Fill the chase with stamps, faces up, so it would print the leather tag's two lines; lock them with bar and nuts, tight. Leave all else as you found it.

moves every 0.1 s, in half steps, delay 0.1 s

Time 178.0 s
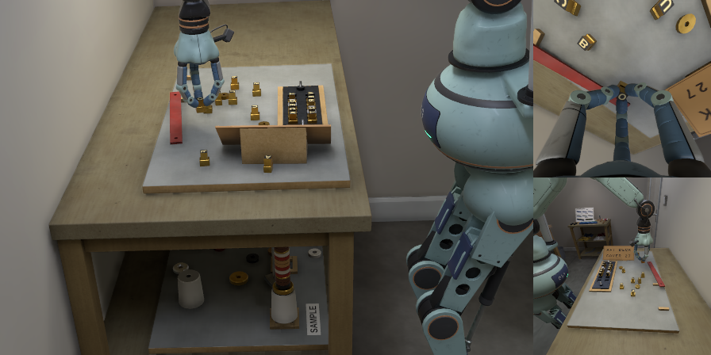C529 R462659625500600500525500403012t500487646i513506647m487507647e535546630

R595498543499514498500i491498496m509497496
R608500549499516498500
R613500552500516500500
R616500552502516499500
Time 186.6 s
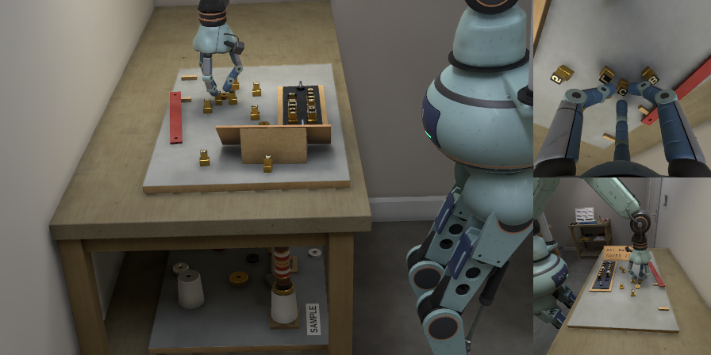C529 R467668657500600500401500485022t500481647i516509647m483509646e533549645

hold
R500504500t500505500
R500502500t500505500i499500500m500501500
Rt500505500m500501500
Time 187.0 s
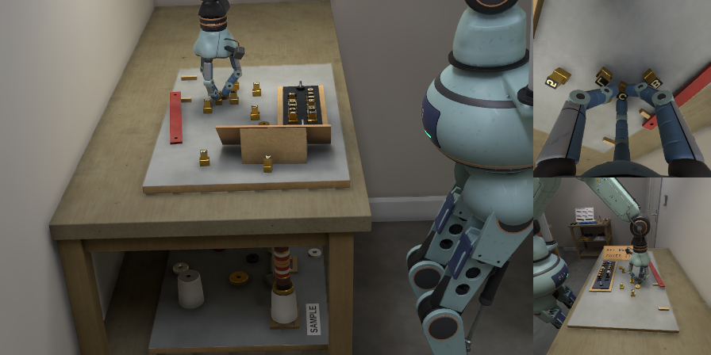C529 R467669657500600500401500485014t500486647i513507647m485508647e532550645

Rt500501500i499500500m501500500
Rt500502498i494497497m507496497
Rt500502498i491495496m509495496
Rt500504498
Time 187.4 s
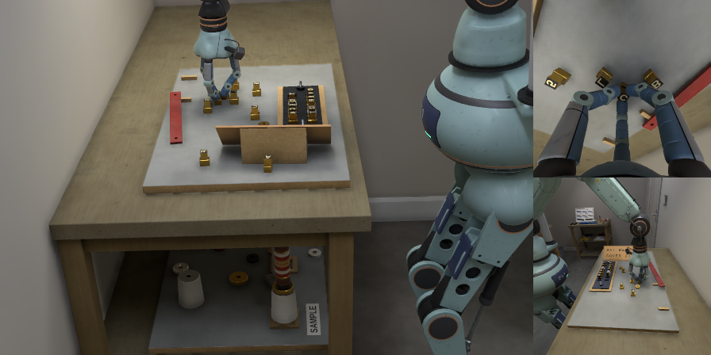C529 R467669657500600500401500485012t500489646i512506647m486508647e532550645

R500498500
R500490500i492498497
R500478500
R500462500
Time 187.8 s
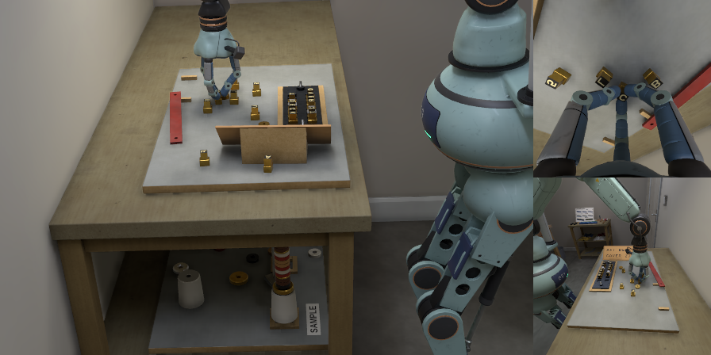C529 R467668657500600500401500485010t500489646i512506647m486507646e533549645

R502450499
R511458501500492500500
R524474501500480500500
R554488499500460500500
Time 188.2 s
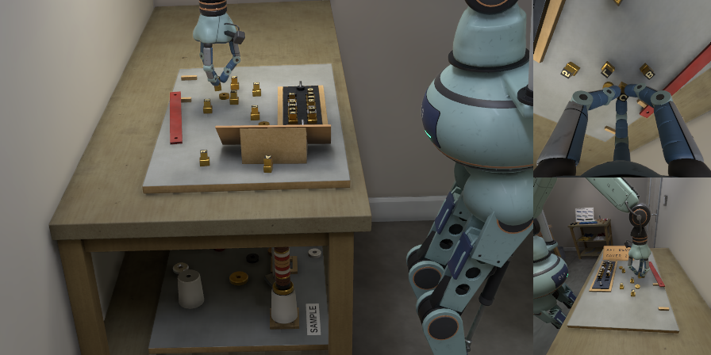C529 R468660657500600500401500483010t500489646i512506647m486507646e536545645

R580494499500440500500
R604498500502422499500m508498497
R618500501502410499500
R625500500502404499500
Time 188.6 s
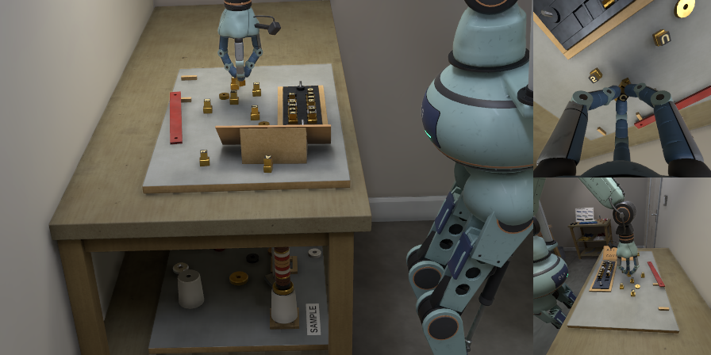C529 R484658657499600500417500444010t500489646i512506647m486507646e545535644

R621500499502406499500
R610502498502416499500
R595504499500428497500
R565510500500448497500
